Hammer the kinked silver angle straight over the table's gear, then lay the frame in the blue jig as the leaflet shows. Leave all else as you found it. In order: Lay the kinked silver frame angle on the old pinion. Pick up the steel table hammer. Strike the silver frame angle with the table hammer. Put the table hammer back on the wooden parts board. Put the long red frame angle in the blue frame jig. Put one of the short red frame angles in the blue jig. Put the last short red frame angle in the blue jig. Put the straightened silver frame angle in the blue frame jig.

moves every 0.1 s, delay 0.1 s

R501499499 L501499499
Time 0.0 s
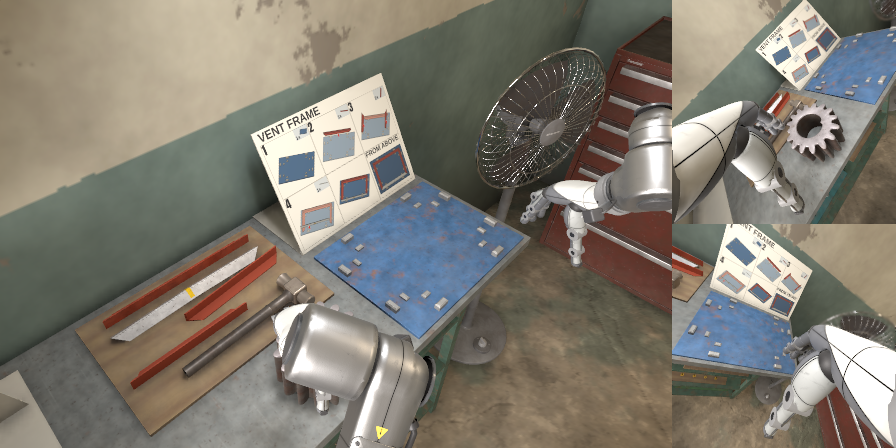C543 R596653405500600500465500594104t509490633i525612635m507613635r489613631e687628397 L492654341500600500535500406104t509510633i525388635m506387635r489387631e494658249

R502498499 L501498499
R502495499e499497500 L502495499e500495500
R502491500e499493501 L502491499e500492500
R501487500e499488501 L502487499e500488500
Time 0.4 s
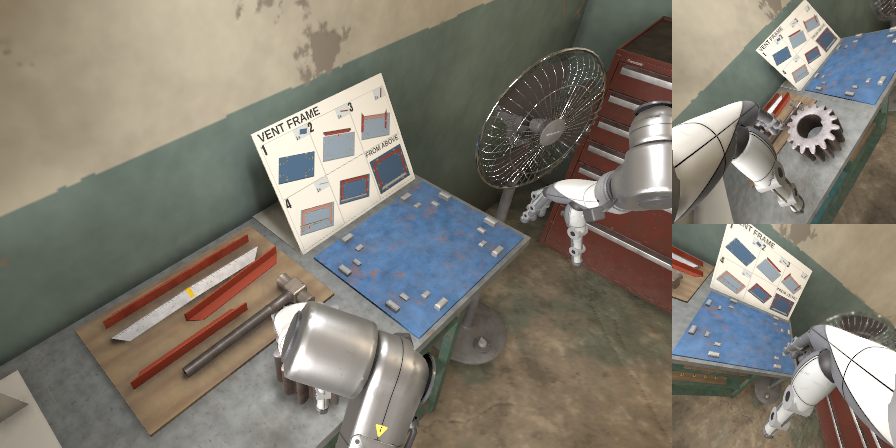C543 R596651405500600500465500594104t509490633i525612635m507613635r489613631e687626397 L492652342500600500535500406104t509510633i525388635m506387635r489387631e494656249

R501484499e499485501 L501483499e500484500
R501480499e499481500 L501480499e500480500
R502476499e499479500 L502476499e502475499
R502473499e498478499 L502473499e504469497
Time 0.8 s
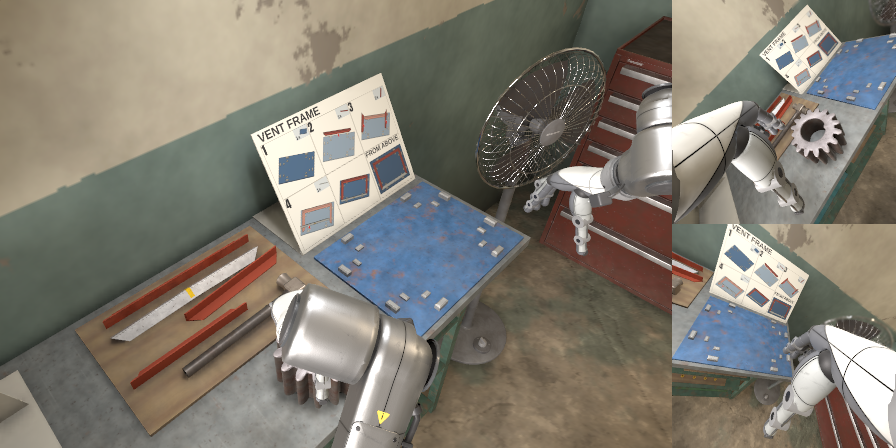C543 R596645405500600500465500594104t509490633i525612635m507613635r489613631e687621397 L492645342500600500535500406104t509510633i525388635m506387635r489387631e494651249

R502474499e498479499 L502473499e504471497
R501477499e498480500 L501477499e502476498
R501479500e498481501 L501479499e500480499
R501479500e499480501 L501479499e500480500
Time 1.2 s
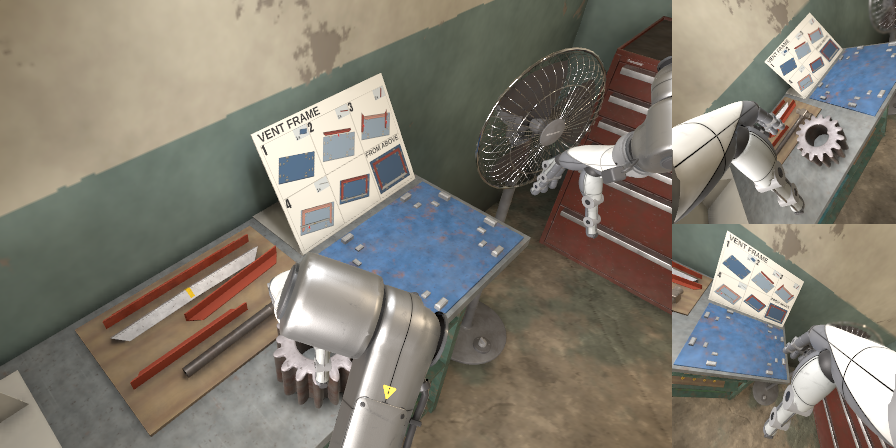C543 R596633405500600500465500594104t509490633i525612635m507613635r489613631e687609396 L492634341500600500535500406104t509510633i525388635m506387635r489387631e495637248

R502479499e499480501 L502478499e500478500
R502478499e499479501 L502477499e501477499
R502477499e499479500 L502476499e501476499
R501479499e499481501 L502480499e500480500
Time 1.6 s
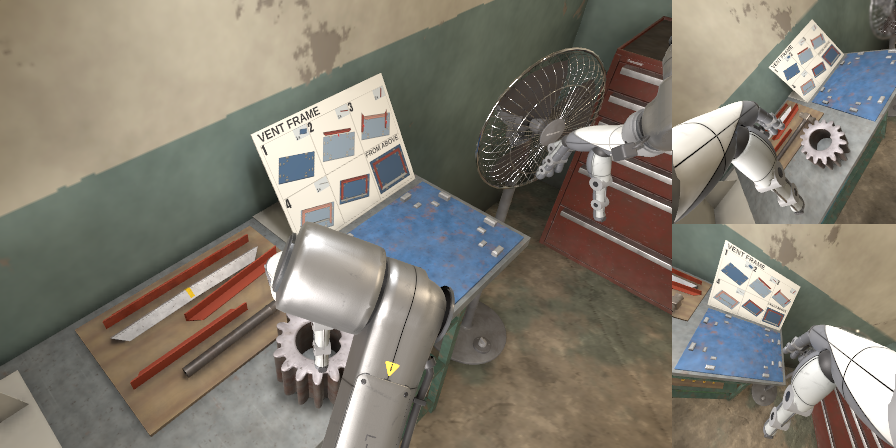C543 R596626405500600500465500594104t509490633i525612635m507613635r489613631e687603396 L492626342500600500535500406104t509510633i525388635m506387635r489387631e495630248

R501479500e498481501 L501479499e500480500
R501479500e499480501 L501479499e500479500
R502477499e499479500 L502476498e501476499
R502477498e499479500 L502478498e501477499
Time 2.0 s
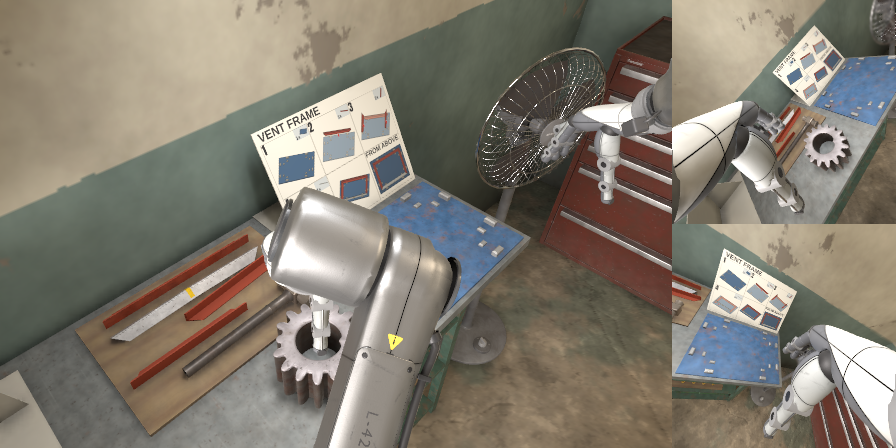C543 R596617405500600500465500594104t509490633i525612635m507613635r489613631e687594396 L492617342500600500535500406104t509510633i525388635m506387635r489387631e495622248

R502478499e499480501 L502478499e500478500
R502478500e499479501 L501478499e500477500
R501477500e498478500 L501476499e501475499
R501477499e498479500 L502477499e501477499
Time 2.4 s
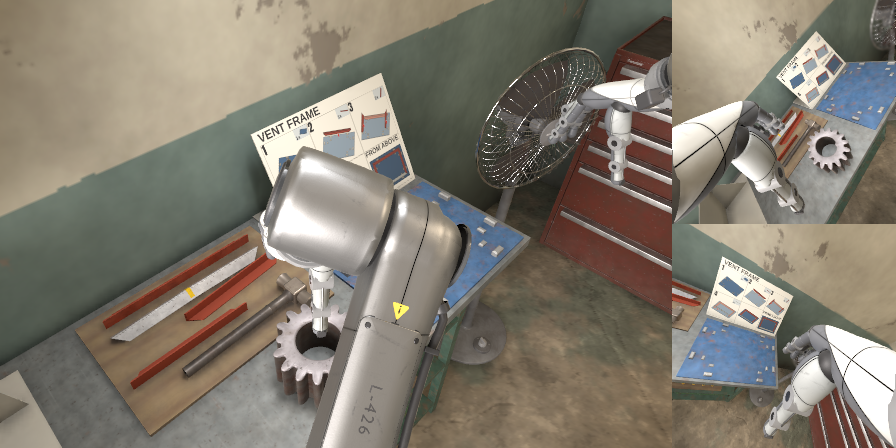C543 R596608405500600500465500594104t509490633i525612635m507613635r489613631e687585396 L492608342500600500535500406104t509510633i525388635m506387635r489387631e495613248

R502479498e498481501 L502479498e500479500
R502478499e499480501 L502479498e500479500
R502477500e499479500 L502477499e501477500
R502479499e499480500 L502478499e501477500
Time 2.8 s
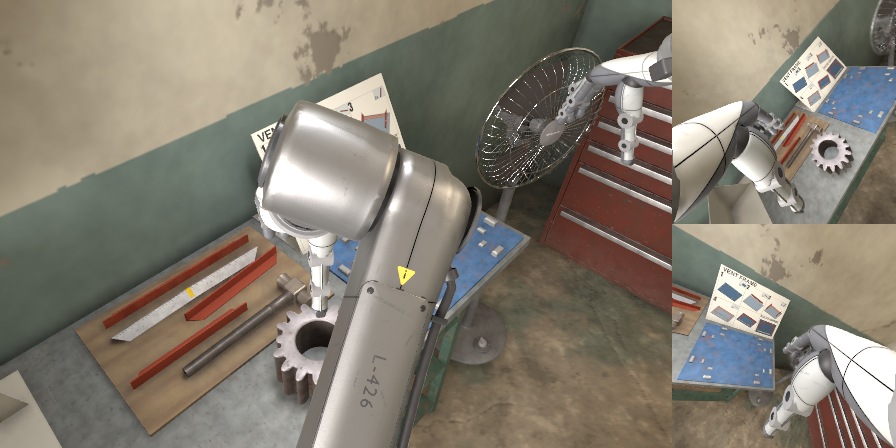C543 R596598405500600500465500594104t509490633i525612635m507613635r489613631e687575396 L492599341500600500535500406104t509510633i525388635m506387635r489387631e495604248

R502480499e498481501 L502479499e501478499
R502479499e498481501 L502479499e500479500
R501477499e498480500 L501477499e501477499
R501479499e498481500 L501479498e501478499
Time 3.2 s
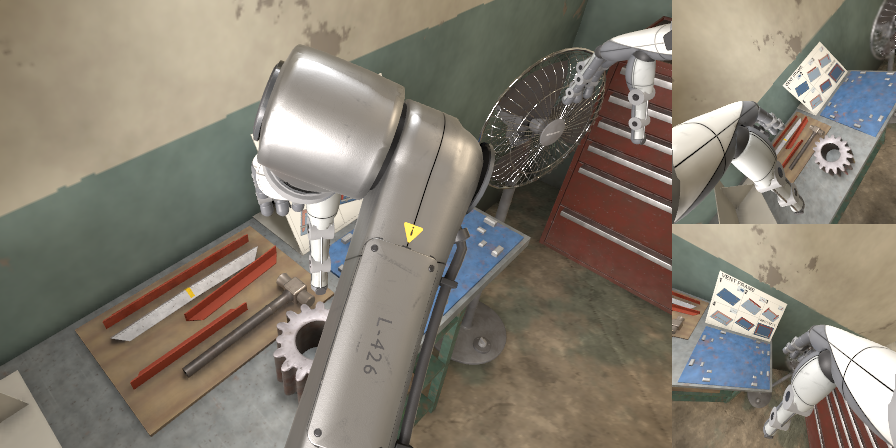C543 R596590405500600500465500594104t509490633i525612635m507613635r489613631e687567396 L492590342500600500535500406104t509510633i525388635m506387635r489387631e495595248

R502480499e498481501 L502480498e501479499
R502479499e499481501 L502479499e500479500
R502479500e499480501 L502478499e500479500
R502479500e499480501 L502479499e500479500
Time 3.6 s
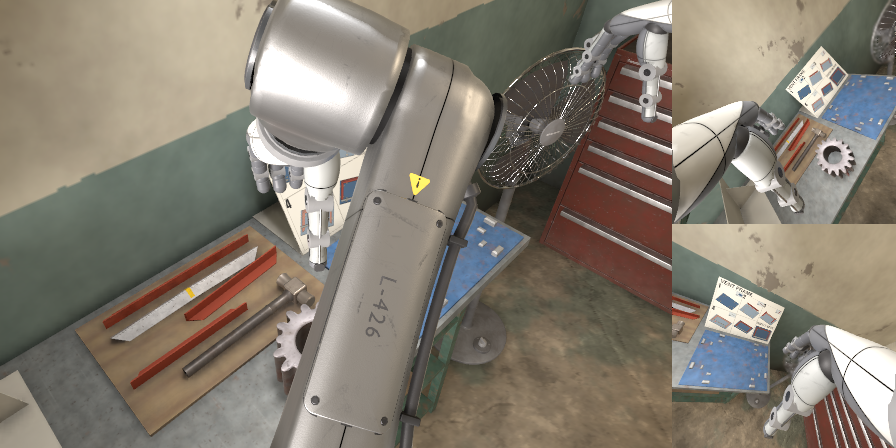C543 R596580405500600500465500594104t509490633i525612635m507613635r489613631e687556396 L492581342500600500535500406104t509510633i525388635m506387635r489387631e495584248

R502481499e499481501 L502481499e499482501
R502483499e499483502 L502483498e498486502
R502487499e499487502 L502488498e498490501
R502492499e499492501 L502492499e499492500
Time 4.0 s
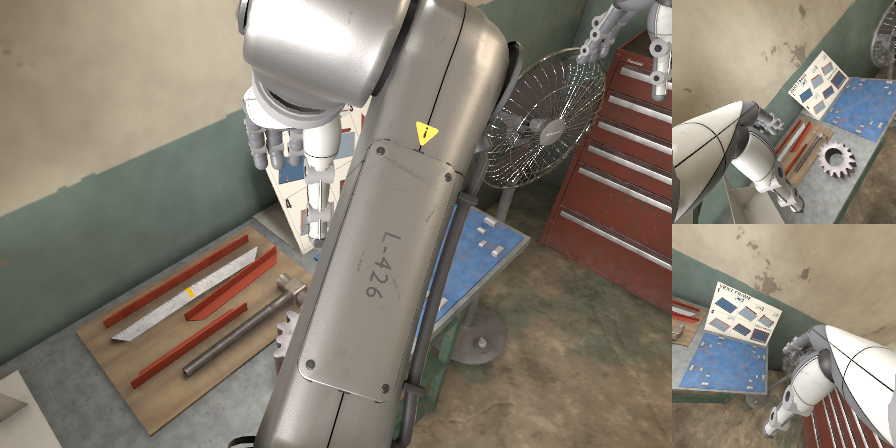C543 R596574405500600500465500594104t509490633i525612635m507613635r489613631e687550397 L492574341500600500535500406104t509510633i525388635m506387635r489387631e494579249

R501496499 L502496499
hold
R502498499
hold
hold
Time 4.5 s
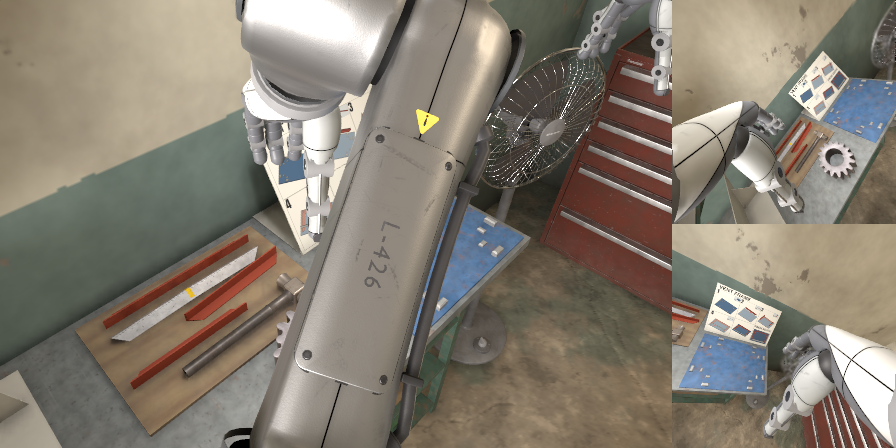C543 R596573405500600500465500594104t509490633i525612635m507613635r489613631e687548397 L492573342500600500535500406104t509510633i525388635m506387635r489387631e494578249

Lm500501500
Li498500500m499513501r500507501
Li495500500m499546486r499535497
Li493500500m499556464r500564471
Li494500500m501544452r500557450
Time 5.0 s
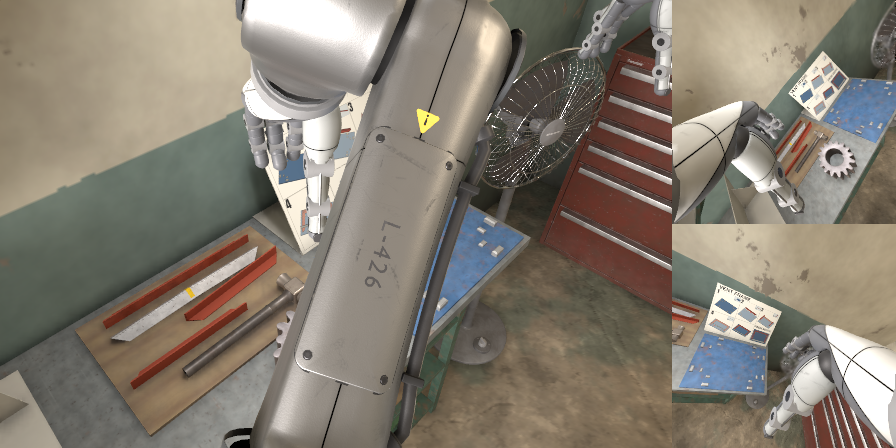C543 R596573405500600500465500594104t509490633i525612635m507613635r489613631e687548397 L492573342500600500535500406095t509510633i522388635m506409634r488401632e494578249

Li498500500m500517465r503527448
Li498500500m501505482
Li499500500m501502493
Lm501501496r500500497
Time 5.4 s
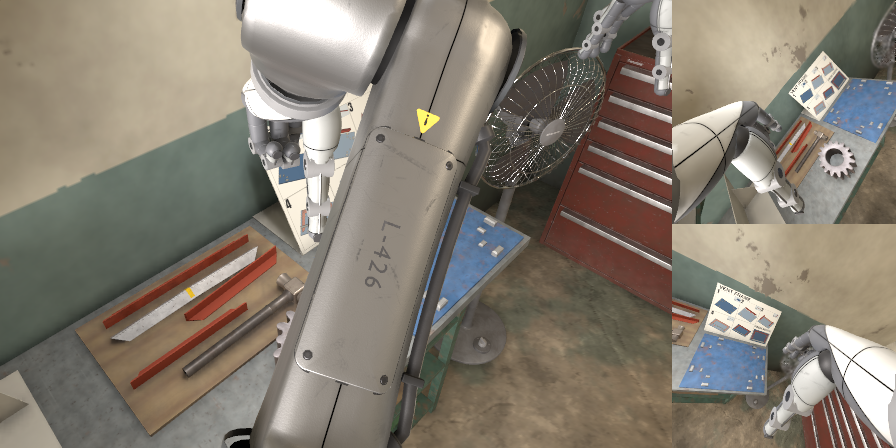C543 R596573405500600500465500594104t509490633i525612635m507613635r489613631e687548397 L492573342500600500535500406074t509510633i517388634m506452584r489456574e494578249

L499504502500499500500t501495501i500503501
L495516508500497500500t501492501i500506501
L491526513500496500500t502490501i500509501
L490529516500495501500t502490500i500509500
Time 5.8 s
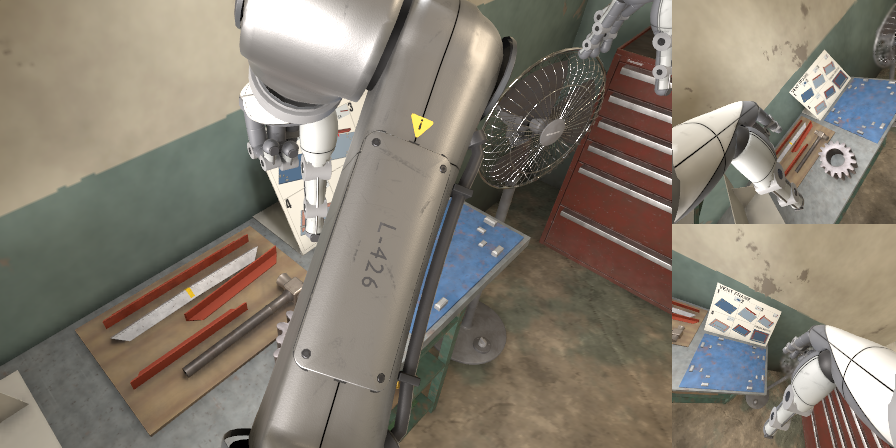C543 R596573405500600500465500594104t509490633i525612635m507613635r489613631e687547397 L491576343500600500537500407067t509505634i516392635m507453580r489456572e494579249

L487534519500494501500t502491499i500509499
L483545525501493501500t502491496i500510497
L480554530501491500500t502491493i500510494
L478558533501490500500t503491491i500510491
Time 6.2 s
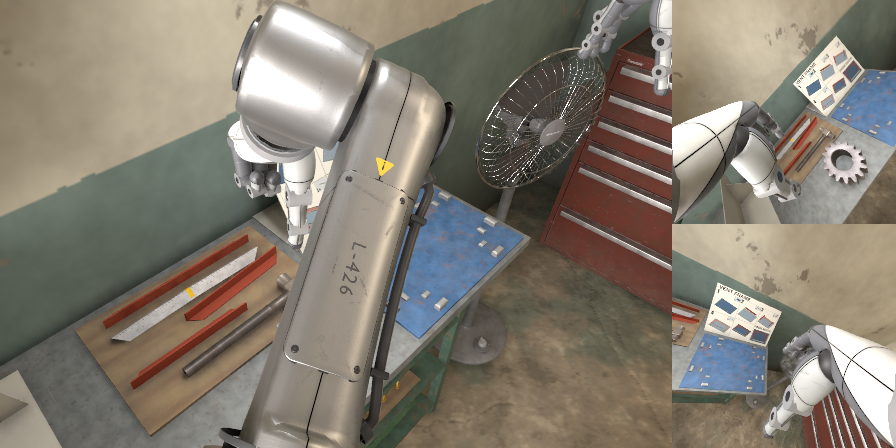C543 R596573405500600500465500594104t509490633i525612635m507613635r489613631e687547397 L483595354500600499546499411044t512490632i517407633m507453580r489456572e492584252

L478558534501490501500t502491492i500509491
L478559534501491501500t501496496i500504495
L478559534501491501500t500499498i500504498
L478559534501490501500t500500499
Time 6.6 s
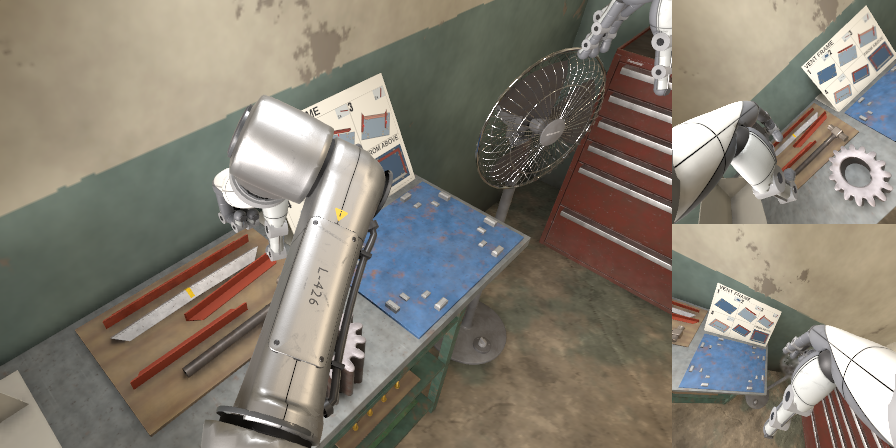C543 R596573405500600500465500594104t509490633i525612635m507613635r489613631e687547397 L473620368501600499557499418030t514481623i517418624m507453580r489456572e488600264

L479558533501490502500
L479558533501490502500t500497500
L483547527501492502500t500499501i500502500
L492525515501495501500t500496500i501505499m500500499r500500499
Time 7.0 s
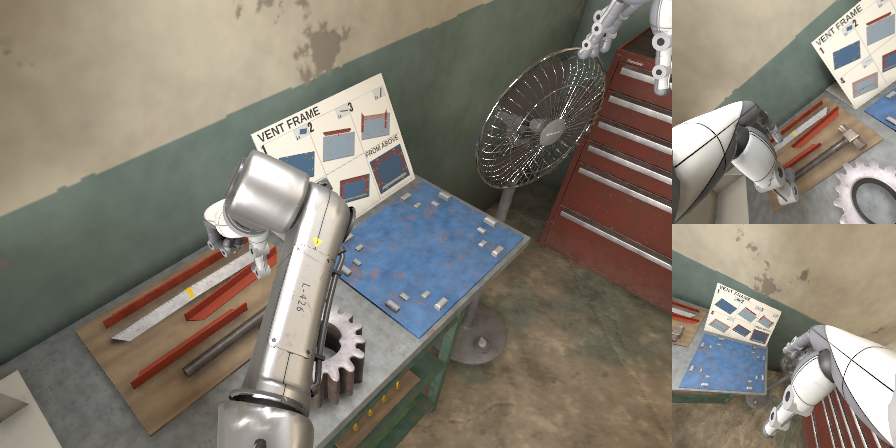C543 R596573405500600500465500594104t509490633i525612635m507613635r489613631e687547397 L463644382501600499568499427027t515480622i517420624m507453580r489456572e488616278

Lt500499500i500499500m499500500r501500500
Lt500499499i500501499
Li499497501m500500501
hold
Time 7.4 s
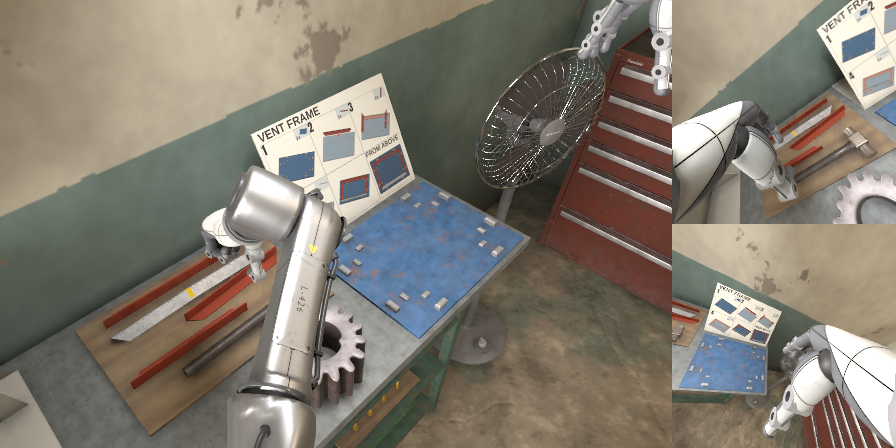C543 R596573405500600500465500594104t509490633i525612635m507613635r489613631e687547397 L462648384500600500570500429025t515478622i517422623m506453580r490456571e489618279

Lr499500500
hold
L502498499
hold
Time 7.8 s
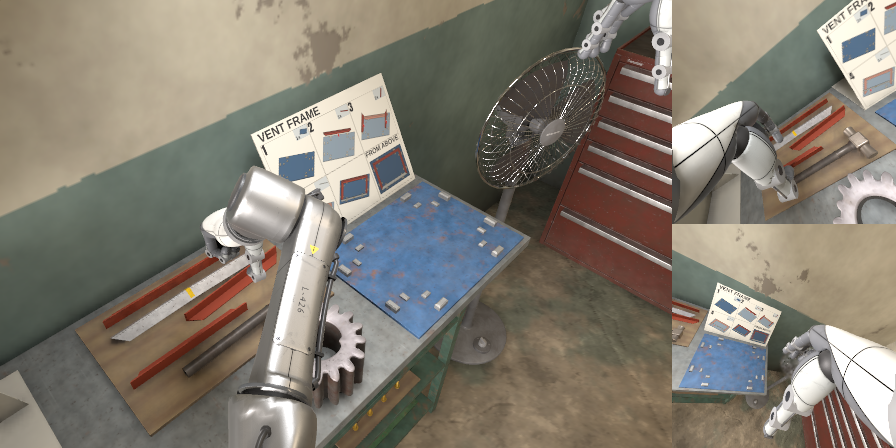C543 R596573405500600500465500594104t509490633i525612635m507613635r489613631e687547397 L462648384500600500570500429026t515478622i517420624m507453580r489457571e489618279

hold
hold
hold
R503500499 L502498500
R504499498 L503498501500501500500 B501500502
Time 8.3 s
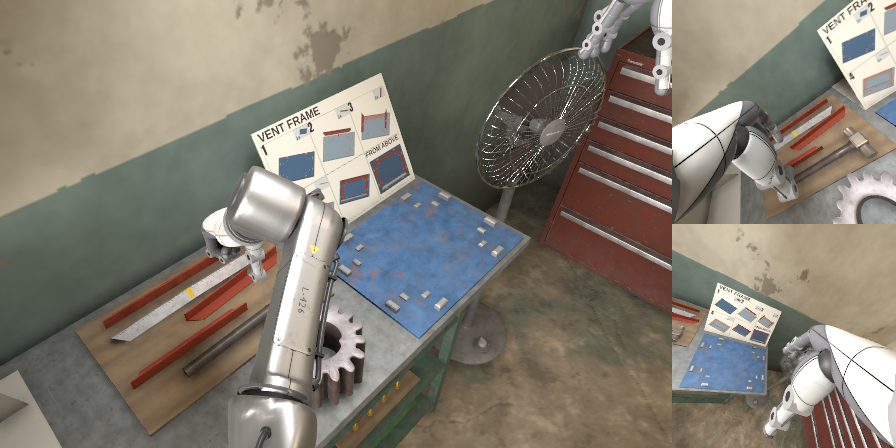C543 R596573405500600500465500594104t509490633i525612635m507613635r489613631e688547397 L462648384500600500570500429026t515478622i517420624m507453580r489457571e489618279

R505499497500501500500 L505498501 B503500503
R506499497 L506499501 B504499504
R508500498500501500500 L507499503500501500500 B504499506
R510499497 L508499504500502500500 B505499507
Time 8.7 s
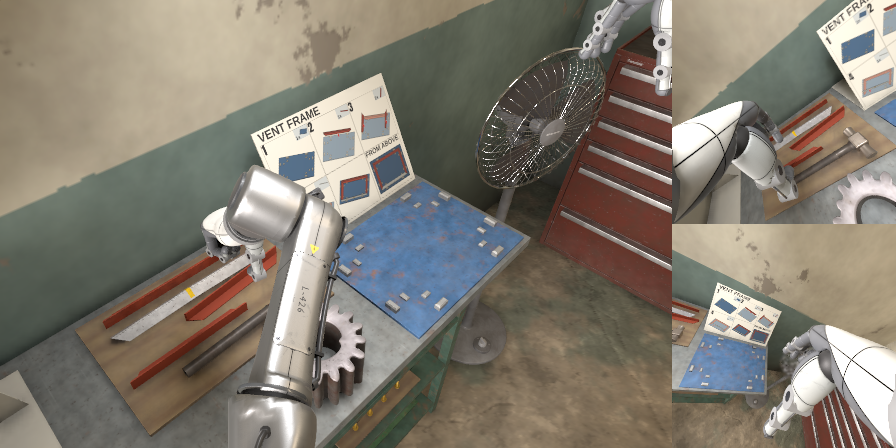C543 R596573405500600500465500594104t509490633i525612635m507613635r489613631e687547398 L462648384500600500570500429026t515478622i517420624m507453580r489457571e489618279

R511499495500502500500 L510498503 B507499508
R512499494500502500500 L511499503500502500500 B508499509
R513499495500502500500 L511499505500502500500 B508499511
R514499494500503500500 L512499506500502500500 B509499512
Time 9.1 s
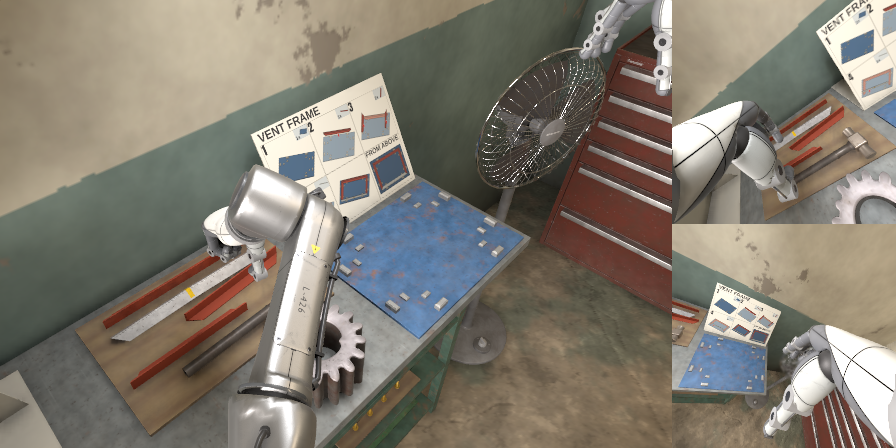C543 R597573405500600500465500594104t509490633i525612635m507613635r489613631e687547401 L462648384500600500570500429026t515478622i517420624m507453580r489457571e488619279

R515499493500503500500 L513498505500503501500 B510499513
R517499493500503500500 L515498506500503501500 B511499514
R518499493500503500500 L516499507501503500500 B512498515
R519499493500503500500 L517499508501503500500 B513498516
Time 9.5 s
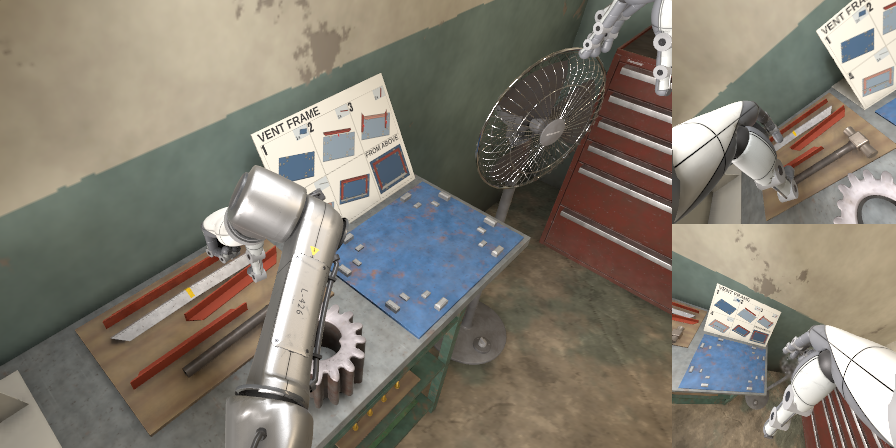C543 R596573405500600500465500594104t509490633i525612635m507613635r489613631e685546407 L462648384499600500570500429026t515478622i517420624m507453580r489457571e487620279

R520500493499503500500 L517498508500504500500 B513498517
R521500491499503500500 L518498509500504500500 B514499517
R521499490500504499500 L519499508500504500500 B514498518
R522498490500504499500 L520499509500504500500 B515498519
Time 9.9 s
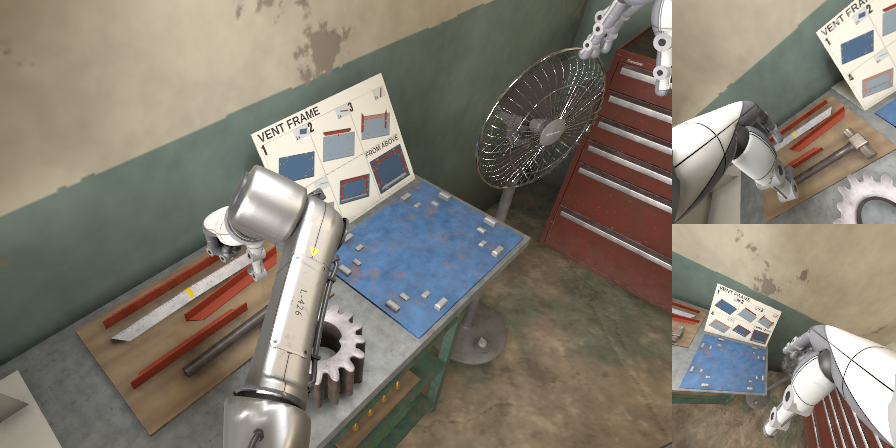C543 R597573405499600500465500594104t509490633i525612635m507613635r489613631e682545416 L462648385499600500570501428026t515478622i517420624m507453580r489457571e486621280

R523499491500504500500 L520499509500504499500 B516498520
R524499491500504500500 L521498510500504500500 B516498520
R524500491499504499500 L521499511500504500500 B516498521
R525499490499504499500 L522499510500504500500 B517498522
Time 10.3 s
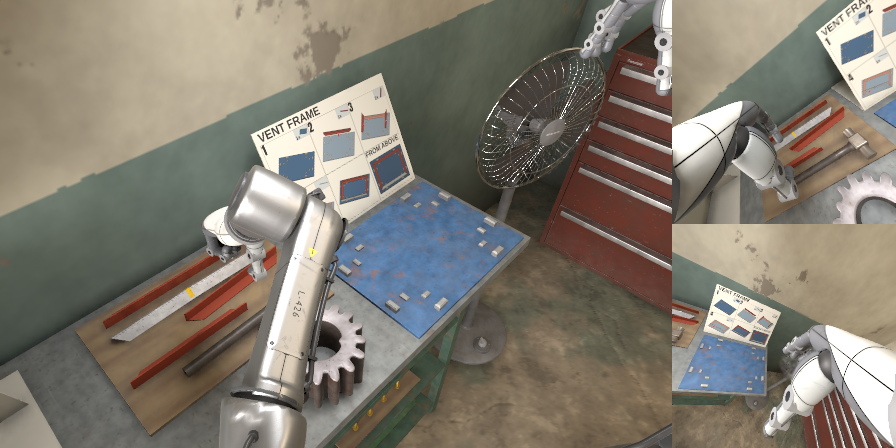C543 R597573405499600501465499594104t509490633i525612635m507613635r489613631e679545422 L462648385500600500570501428026t515478622i517420624m507453580r489457571e485623280

R525499489500505500500 L522499509500504500500 B518498522
R524499489500505500500 L522499510500505500500 B518498522
R525499489500504499500 L523499511500505500500 B517498522
R525499490500504499500 L523498511500505500500 B517498522
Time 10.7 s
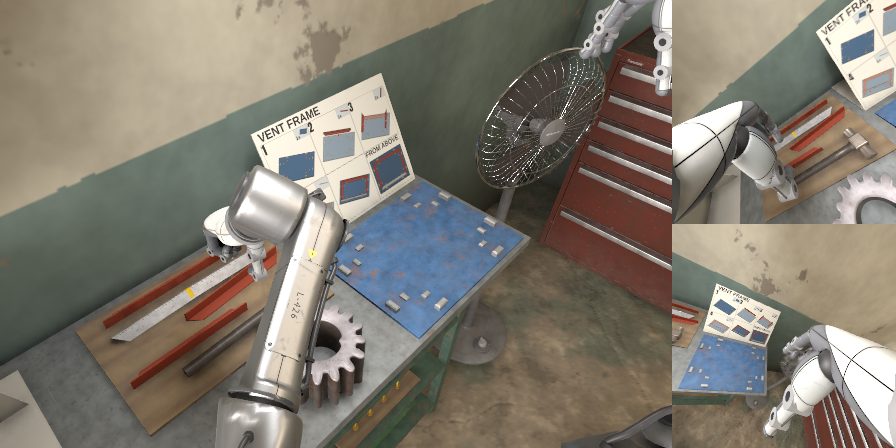C543 R597573405499600500466500594104t509490633i525612635m507613635r489613631e674543430 L462648385499600500570501428026t515478622i517420624m507453580r489457571e483624281

R526499489500505499500 L523498511500504500500 B518498522
R526499489499505500500e516494496 L523499511500504499500 B518497523
R525500490499504500500e518492494 L522499511500505499500 B518497523
R526499490500504499500e518492493 L522498511500505500500 B517498522
